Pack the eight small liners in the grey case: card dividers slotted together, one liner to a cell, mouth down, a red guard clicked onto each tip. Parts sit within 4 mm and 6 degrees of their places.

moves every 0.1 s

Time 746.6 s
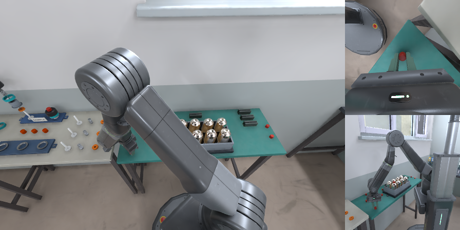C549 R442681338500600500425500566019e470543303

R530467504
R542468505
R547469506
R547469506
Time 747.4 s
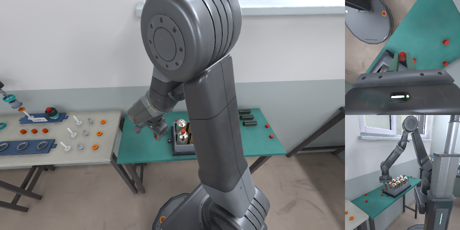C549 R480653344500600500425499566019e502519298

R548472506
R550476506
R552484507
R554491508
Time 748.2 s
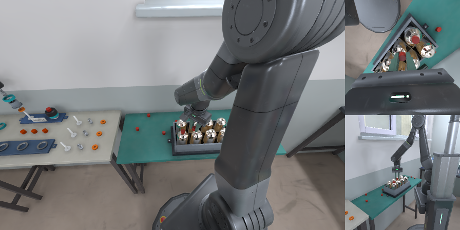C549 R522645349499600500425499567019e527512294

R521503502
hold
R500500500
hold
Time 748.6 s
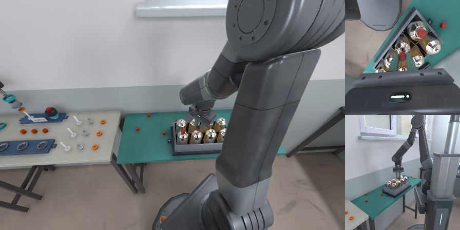C549 R527646350500600500425500566019e529512296

hold
hold
R501504499
R500508499
R500509500
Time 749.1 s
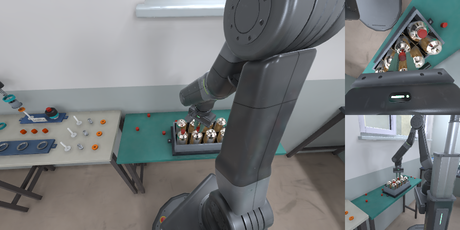C549 R527648350500600500425500566019e528513297

R501508500
R501508499
R501508499
R500508499
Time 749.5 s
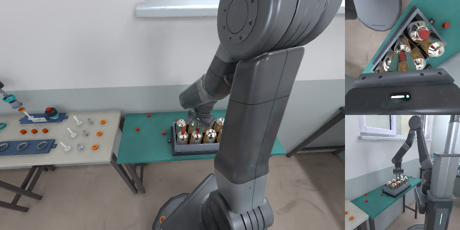C549 R527651350500600500425500566019e527514300

R500511499
R501512499
hold
hold
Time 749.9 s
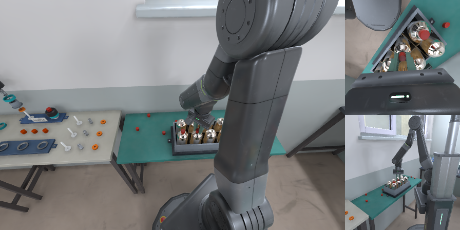C549 R527651351500600501425499566019e527514302

R501505499
R501501499499501500517
hold
R501500499
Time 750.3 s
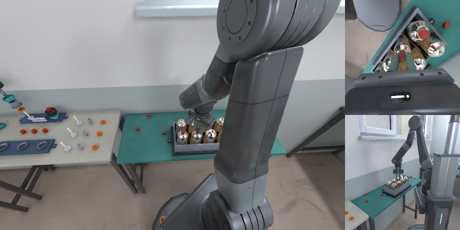C549 R527651350500600500426500567019e527514301

hold
hold
R500500499
R500497499
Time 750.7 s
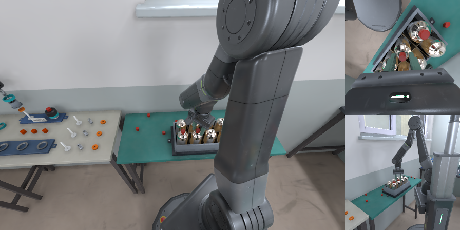C549 R527651350500600500426500567036e527514301

R500485499
R496472501
R481471506
R465478511
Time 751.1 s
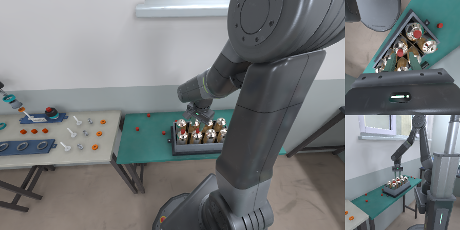C549 R523642351500600500426500567036e528511293

R456489514
R453499515
R454510515
R456518515
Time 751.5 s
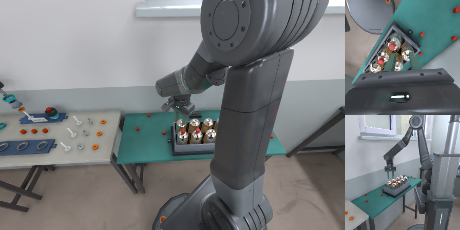C549 R506640357501600500426500567036e519514298

R457522514
R458523513
R459524513
R459524514
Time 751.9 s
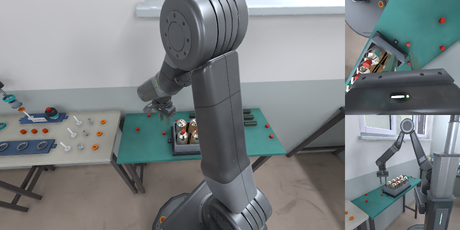C549 R484651364501600500426501567036e506522308

R458523514
R458523514
R458523513
R458523513
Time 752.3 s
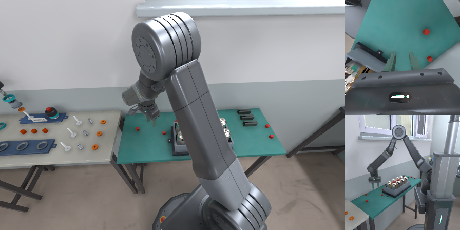C549 R465662371501600500426501567036e492534316

R459524514
R460523514
R465519511
R474514508
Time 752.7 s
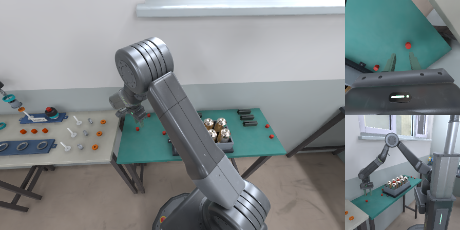C549 R447672376501600500426501567036e480546321

R487507505
R497502501
hold
hold
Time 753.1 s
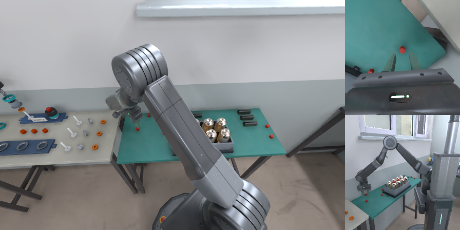C549 R443674378500600500426500567036e478549322

R501513500
R501525499
R501526499
R501519500
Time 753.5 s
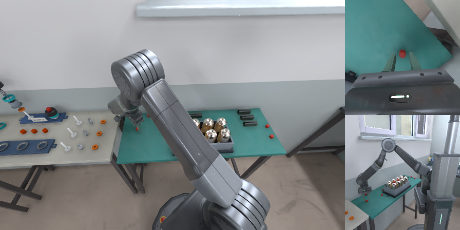C549 R443683378500600500426500567036e475554325

R501510500
R501503499
R501500499
R501499500500500500464
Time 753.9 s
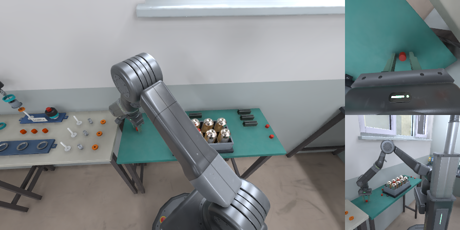C549 R443685378500600500426500567036e474556326

R501499500
hold
hold
hold
hold
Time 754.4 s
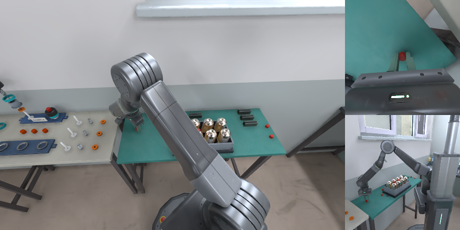C549 R443685378500600500426500567018e474556325

R502497500
R507486499
R514474498
R527469497
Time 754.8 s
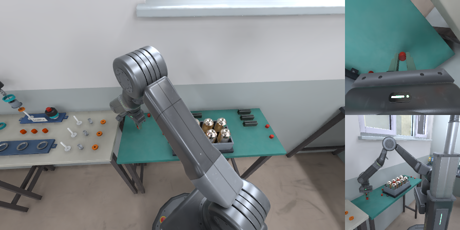C549 R448678377500600500426500567018e478551324

R539470495
R545470495
R545470495
R544470495
